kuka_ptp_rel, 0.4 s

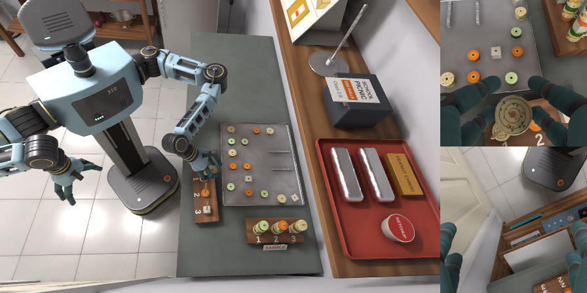R joints 143 70 -116 138 -61 94 133, 302 -220 273, 0 0 -100, -39 92 0, 112, tips 19 -66 131, 19 66 131, -19 66 131, -19 -66 131. L joints 96 32 -96 105 -123 102 21, 542 170 210, 48 43 -77, 66 -75 0, 26, tips 19 22 130, 19 -20 130, -19 -26 131, -19 26 131. Torso joints 736. Base. Camera 765 -105 1027, -31 38 -87, 68 73 8

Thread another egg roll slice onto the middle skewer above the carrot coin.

R: PTP_REL {A1 0.05, A2 -0.21, A3 0.10, A4 -0.06, A5 0.17, A6 -0.02, A7 0.11}
L: PTP_REL {A1 6.73, A2 -13.66, A3 -7.01, A4 -9.72, A5 10.55, A6 -1.56, A7 9.11}
